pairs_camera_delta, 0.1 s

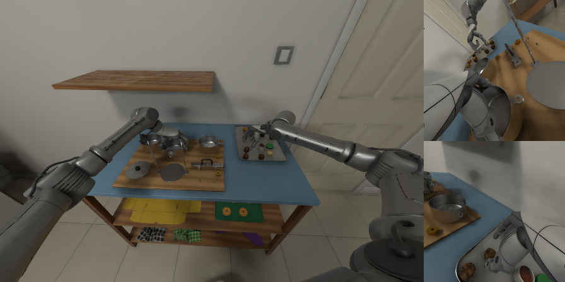R 196 15 781, -31 80 51, -31 -59 74, 32, tips 13 18 134, 16 84 135, 6 48 80, -11 44 71. L -200 39 766, -2 71 70, -98 11 -14, 104, tips 8 20 128, 25 -112 135, 6 -108 135, -11 -109 131. Base. Head -14 38. Camera 553, 0 -79 -62

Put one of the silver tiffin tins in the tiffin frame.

R: position x=+0 y=+0 z=+0 grip=-1 thumb thumb_x=+0 thumb_y=+0 thumb_z=+0 index index_x=+0 index_y=+0 index_z=+0 middle middle_x=+0 middle_y=+0 middle_z=+0 ring ring_x=+0 ring_y=+0 ring_z=-1 | L: position x=+0 y=+0 z=+0 rotation rx=+0.0 ry=-0.1 rz=+0.1 grip=-5 thumb thumb_x=+0 thumb_y=-2 thumb_z=+1 index index_x=+0 index_y=+0 index_z=+0 middle middle_x=+0 middle_y=+5 middle_z=+0 ring ring_x=+0 ring_y=+6 ring_z=+0 | base forward=+0 left=+0 turn_left=+0.0
